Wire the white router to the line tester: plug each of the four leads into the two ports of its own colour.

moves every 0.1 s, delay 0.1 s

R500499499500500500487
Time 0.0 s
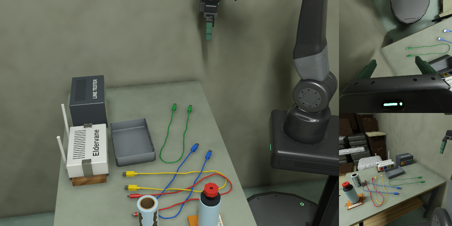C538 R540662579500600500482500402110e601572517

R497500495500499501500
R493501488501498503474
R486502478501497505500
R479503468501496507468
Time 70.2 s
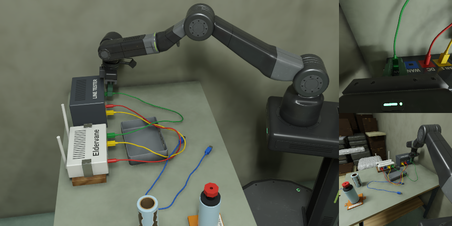C538 R437726568486599497515499401014e526634541

R492499499
R495499499
R497499500
R500499500
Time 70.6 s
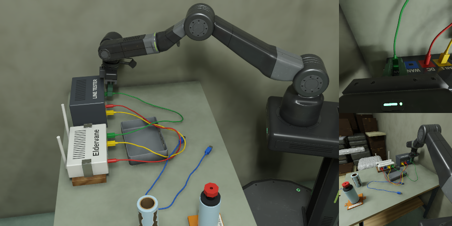C538 R437726568486599497515499401014e526633541

R502499500
R502499500
R502499500500499501500
hold
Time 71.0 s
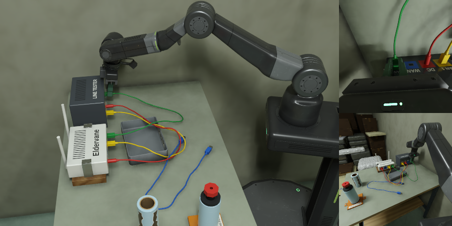C538 R437726568484599497515500401014e527631541

hold
R502499500500500500518
hold
hold
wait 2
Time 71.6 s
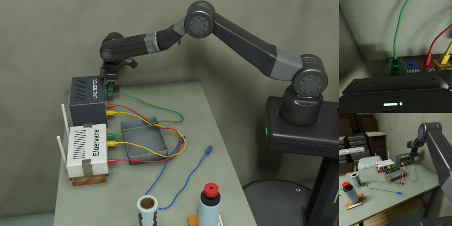C538 R437726568484599497516500401015e527631541

hold
R502497499
R506490500
R512482498500503500500
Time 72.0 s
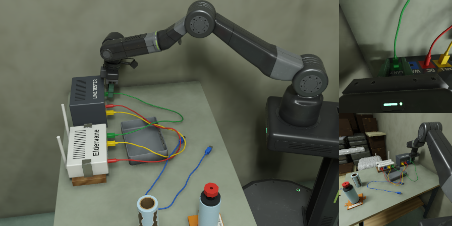C538 R438726568484599497516500401032e528630541

R522477493500510500500
R531478486500517500500
R536485480500525500500
R537493475500530499500
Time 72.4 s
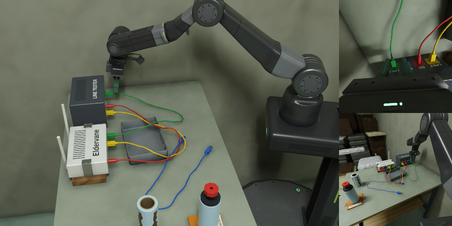C538 R446718565483599499501500400032e535617538

R537498473500531499500
R537499473500532499500
R537499473500533499500
R537499473500533500500
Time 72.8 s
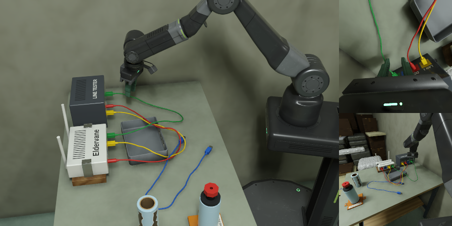C538 R462716553486599507456500410032e544605530

R537500473500532500500
R537500473499532500500
R536499473499533499500
R536499473499533499500
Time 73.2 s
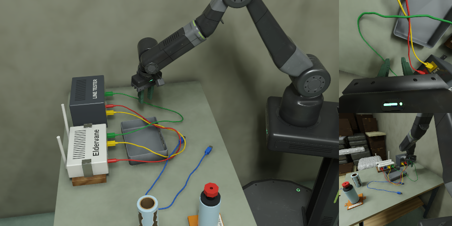C538 R478716541491599512419500442032e552597522

R537500472499532500500
R537499473500532500500
R537499473500532500500
R537500473499533500500
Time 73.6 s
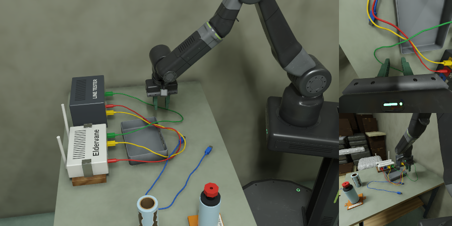C538 R496716527499599515400500493032e561590513

R537501473499533500500
R535504474499531500500
R530511478499526500500
R523517484499519499500
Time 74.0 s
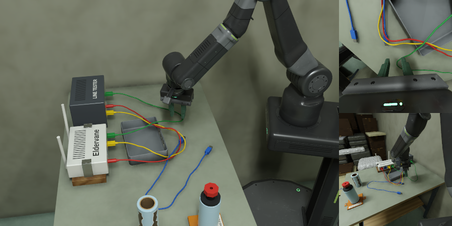C538 R511717516505599513408499540032e566588508

R512517492500511499500
R505513497500504500500
R502507500
hold
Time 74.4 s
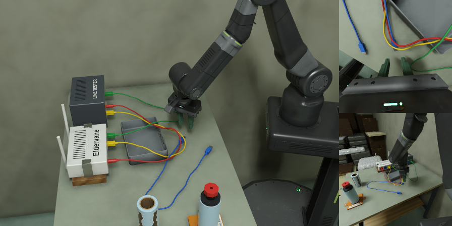C538 R516724512507599512415500552032e564590506

hold
hold
R500507502500496500494
R500515504500491500500
